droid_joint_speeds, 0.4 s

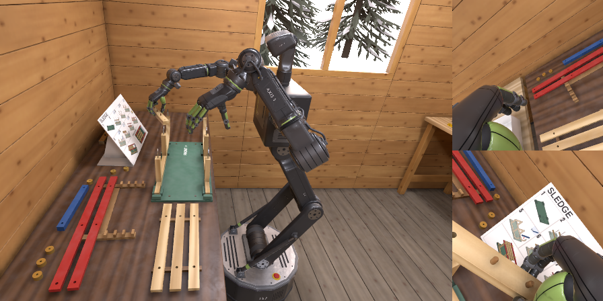R joints 99 54 -104 80 97 -48 -1, 605 -303 249, 0 -1 -100, 90 43 0, 28, tips 15 26 124, 23 69 125, 6 68 125, -10 43 56, -22 41 51. L joints 121 82 -71 114 90 -106 39, 360 400 488, 1 0 -100, -99 -17 -1, 96, tips 15 12 123, 21 -106 124, 4 -106 125, -13 -107 122, -28 -104 102. Torso joints 463. Base. Camera 408 1164 831, -12 -87 -48, -99 10 7

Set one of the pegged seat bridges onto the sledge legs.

[-0.17, 0.20, 0.34, 0.44, 0.61, -0.39, -1.32, 0.86, 0.000, 0.000, 0.000, 0.000, 0.000, 0.000, 0.000, 0.000, 0.000, 0.000, 0.000, 0.000, 0.000, 0.000, 0.000, -0.01, 0.01, -0.01, 0.01, 0.00, 0.01, 0.00, 0.00, 0.000, 0.000, 0.000, 0.000, 0.000, 0.000, 0.000, 0.000, 0.000, 0.000, 0.000, 0.000, 0.000, 0.000, 0.000, 0.004, 0.000, 0.000, 0.000]
